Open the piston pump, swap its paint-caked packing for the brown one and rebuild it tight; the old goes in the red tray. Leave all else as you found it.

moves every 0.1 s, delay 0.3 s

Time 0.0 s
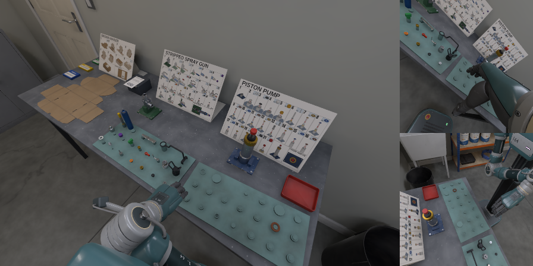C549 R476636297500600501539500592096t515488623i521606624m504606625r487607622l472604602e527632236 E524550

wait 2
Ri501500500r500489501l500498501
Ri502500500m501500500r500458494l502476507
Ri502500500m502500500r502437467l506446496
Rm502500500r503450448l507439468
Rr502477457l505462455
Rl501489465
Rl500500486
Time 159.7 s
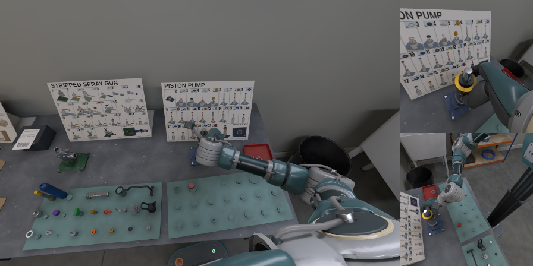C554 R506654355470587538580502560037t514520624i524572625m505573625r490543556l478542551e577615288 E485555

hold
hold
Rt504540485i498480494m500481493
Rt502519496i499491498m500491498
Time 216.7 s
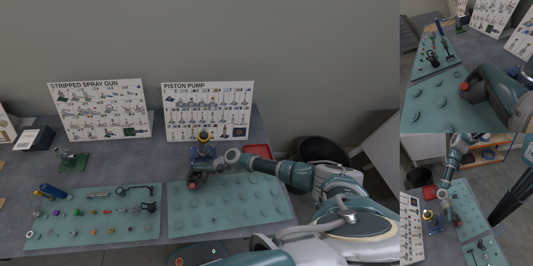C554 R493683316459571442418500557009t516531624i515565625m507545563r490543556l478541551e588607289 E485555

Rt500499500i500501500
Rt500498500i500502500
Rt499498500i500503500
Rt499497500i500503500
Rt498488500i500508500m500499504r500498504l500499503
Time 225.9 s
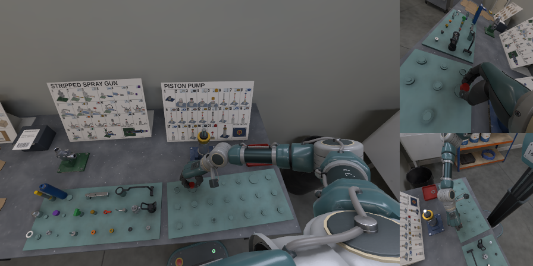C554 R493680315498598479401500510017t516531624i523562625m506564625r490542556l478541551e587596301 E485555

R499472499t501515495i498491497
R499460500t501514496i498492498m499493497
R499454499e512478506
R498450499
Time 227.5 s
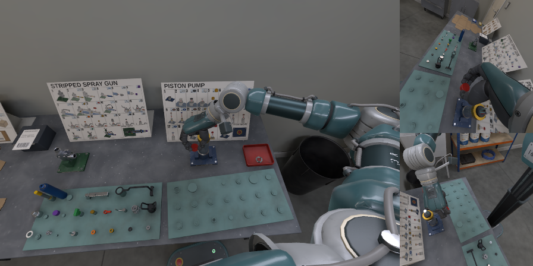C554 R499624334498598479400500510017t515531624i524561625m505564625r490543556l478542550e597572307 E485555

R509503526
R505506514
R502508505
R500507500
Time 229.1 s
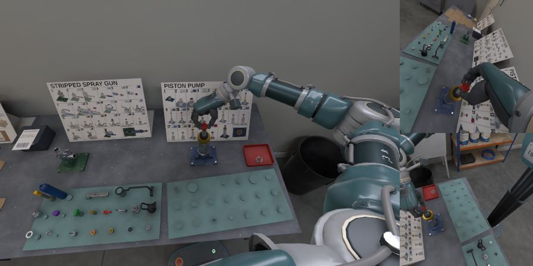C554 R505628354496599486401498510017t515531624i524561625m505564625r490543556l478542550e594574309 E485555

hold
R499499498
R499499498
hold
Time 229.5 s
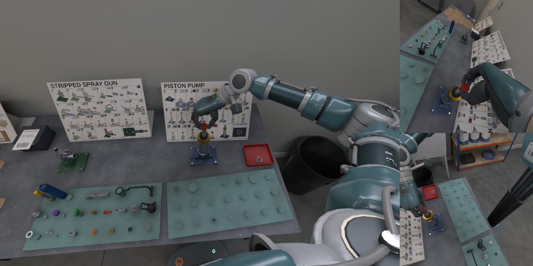C554 R505628354495599489401496510017t515531624i524561625m505564625r490543556l478542550e595573308 E485555

Rt503521492i498488496m500490495
R499503498t503526490i498486495m500487494
R499505497
R499506497t503528489i497485494m500486494
R499505498
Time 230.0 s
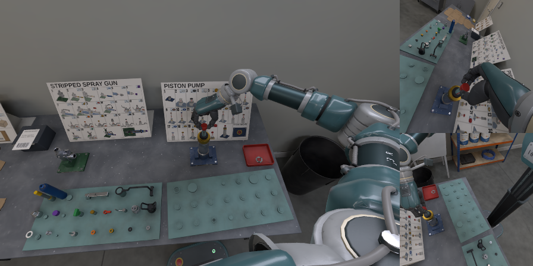C554 R505629353495599489401496510016t515531624i524561625m506563624r490543556l478542550e595574308 E485555

R499506499
R499506499
R499505498
R499505498
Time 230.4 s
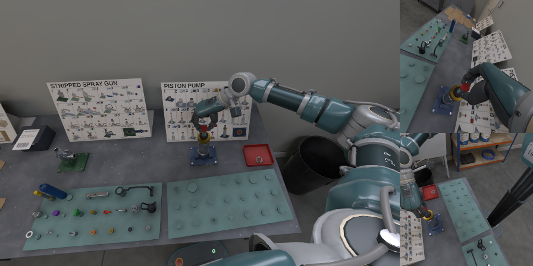C554 R505631353495599489401496510016t515531624i524561625m506563624r490543556l478542550e595575308 E485555

R500505498
R500505498
R500506498
R499507498
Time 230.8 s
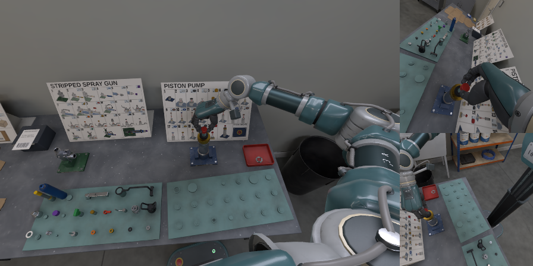C554 R505634353495599489401496510016t515531624i524560625m506563624r490543556l478542550e595576307 E485555

R500507498
R500507498
hold
hold
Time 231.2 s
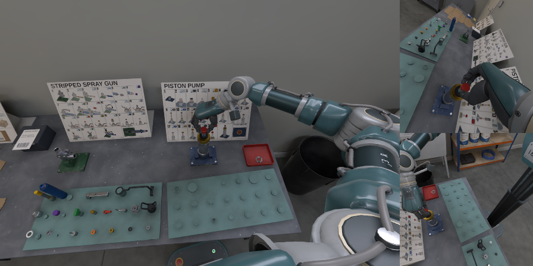C554 R505634354495599490401496510016t515531624i524560624m506563624r490543556l478542550e594576308 E485555

R500503498e501497501
R500500498
R500497498
R500494498
R500491498
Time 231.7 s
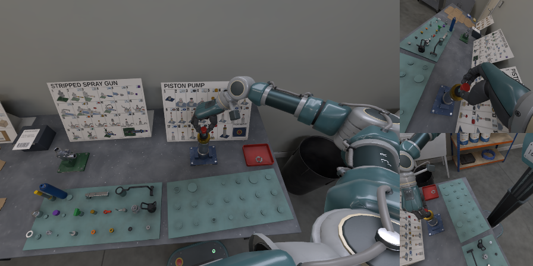C554 R505634354495599490401496510016t515531624i524560624m506563624r490543556l478542550e594575308 E485555

R499488498
R499488498
R499491498
R499494499t505529488m500487495
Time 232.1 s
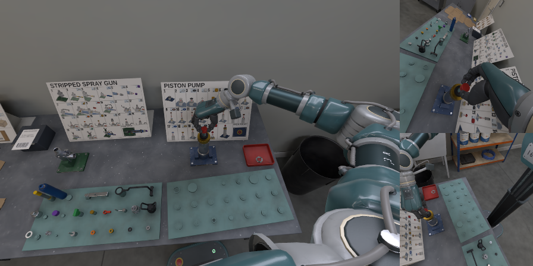C554 R506632353495599489401496510016t515531624i524560624m506563624r490543556l478542550e595574307 E485555

R499495499
R499495499
hold
hold
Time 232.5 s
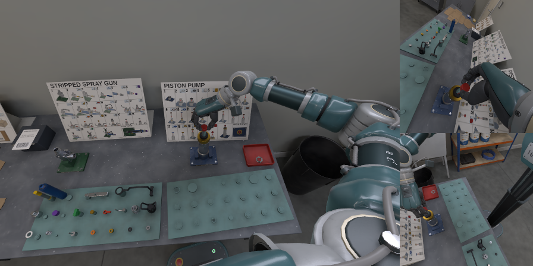C554 R505629353495599489401496510016t515531624i524560624m506563625r490543556l478542550e596573308 E485555

R500499498
R500502498
R500505498
R499507498
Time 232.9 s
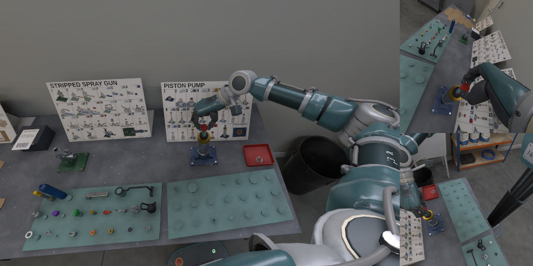C554 R505629353495599490401496510016t515531624i524560624m506564625r490543556l478542550e596573307 E485555

R499506498
R499504498
R499502498
hold
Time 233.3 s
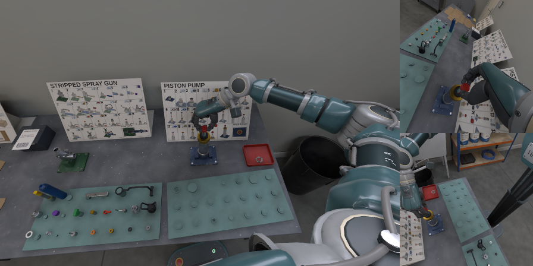C554 R505632353495599489401496510016t515531624i524560624m506564625r490543556l478542550e595574307 E485555

R499500498
hold
hold
hold
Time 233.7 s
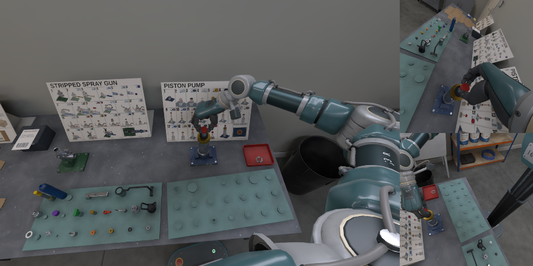C554 R505633353495599490401496510016t515531624i524560624m506564625r490543556l478542550e595575307 E485555

R500499498t502515495i499493498m500493497
Rt501500500i500499500m500499500
Rt500499500i500501500m500501500
Rt500499500i500501500m500501500
Rt500499500i500502500m500502500
Rt500498500i500502500m500502500
R499499499t500491500i500510500m500508500r500499504l500499503
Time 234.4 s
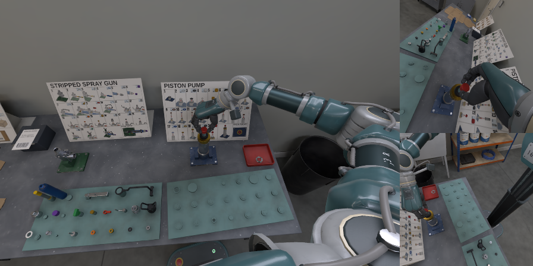C554 R505633353495599490401496510020t515529624i524562625m506565626r490543556l478542550e595575307 E485555

Rt500487500i500515500m500514499
Rt500483500i499518500m500517499r500498507l501498506
Rm500511500r500500504l500499503
Rr500501503l501498503
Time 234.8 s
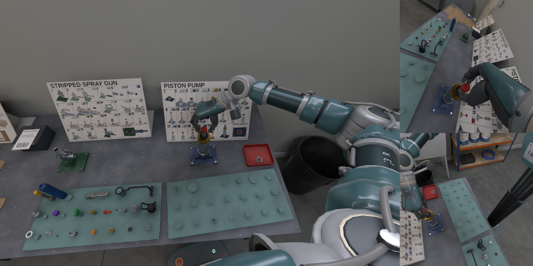C554 R505633353495599489401496510037t515522624i524572625m506574626r490542559l478541553e595575308 E485555

Ri500502500r500500502l501499503
hold
Rm500499500
Rr500499501l500500501
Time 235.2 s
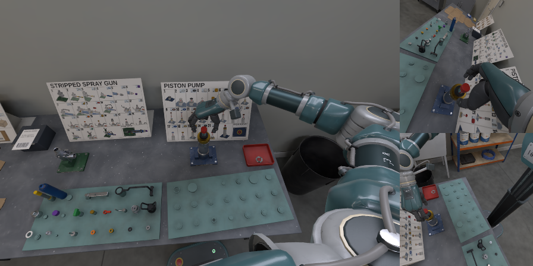C554 R505633353495599489401496510060t515510624i523584625m506585625r490542564l479539558e595575308 E485555

hold
R499494498r500499501
R499483498
R503472496r500500501
R511466491
R520467483
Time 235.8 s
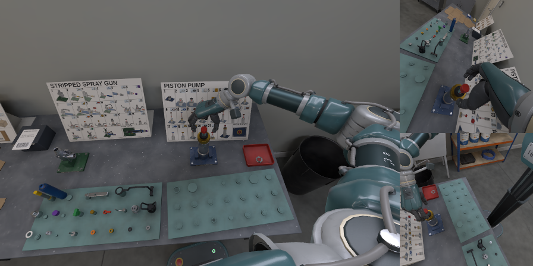C554 R505630353495599489401496510060t515509624i523584625m506584625r490540566l479539559e595574308 E485555

R529474476
R532480473
R533484473
R527487477
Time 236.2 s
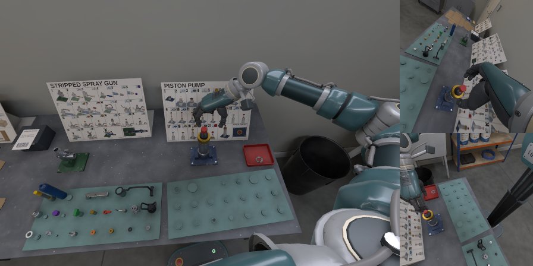C554 R514617347495599490401496510060t515509624i524584625m506584625r490540566l479539559e604567301 E485555

R519491483
R511494489
R505496494
R502498496
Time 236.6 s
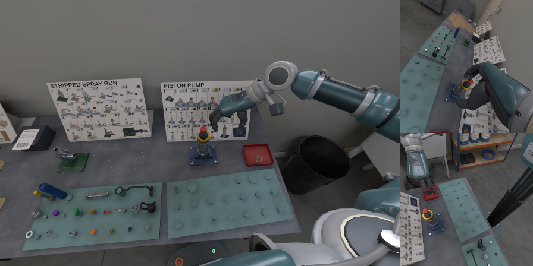C554 R526612338495599490401496510060t515509624i524584625m506584625r490540566l479539559e614560290 E485555

R501499497
hold
R500499498
hold
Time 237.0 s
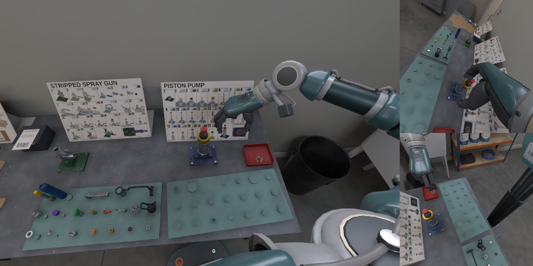C554 R528611336495599490401496510060t515509624i524584625m506584625r490540566l479539559e615559288 E485555

hold
hold
hold
hold
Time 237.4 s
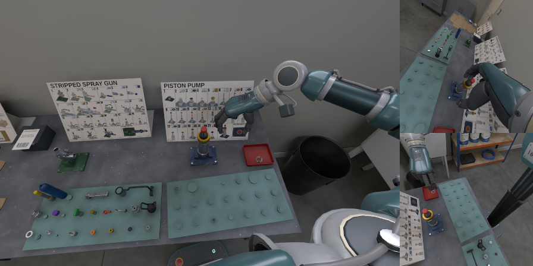C554 R528611336495599489401496510060t515509624i524584625m506584625r490540566l479539559e615559288 E485555

hold
hold
hold
hold
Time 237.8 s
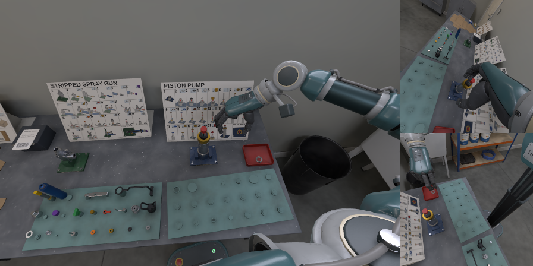C554 R528611336495599489401496510060t515509624i524584625m506584625r490540566l479539559e615559288 E485555

done
